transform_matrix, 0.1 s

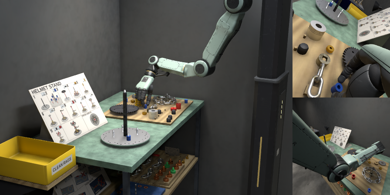R 592 62 41, 0 5 -100, 9 99 5, 12, tips 20 34 149, 21 78 150, 8 52 89, -13 49 80. Camera -607 2163 763, 48 -84 -27, -87 -49 0
matrix: -0.996 0.089 0.000 0.592 0.089 0.995 0.047 0.062 0.004 0.047 -0.999 0.041; gripper: 0.012; thumb: 0.020 0.034 0.149; index: 0.021 0.078 0.150; middle: 0.008 0.052 0.089; ring: -0.013 0.049 0.080

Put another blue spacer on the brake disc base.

matrix: -0.996 0.090 0.002 0.591 0.090 0.995 0.047 0.062 0.002 0.047 -0.999 0.035; gripper: 0.006; thumb: 0.019 0.037 0.149; index: 0.022 0.072 0.150; middle: 0.008 0.052 0.090; ring: -0.013 0.048 0.079
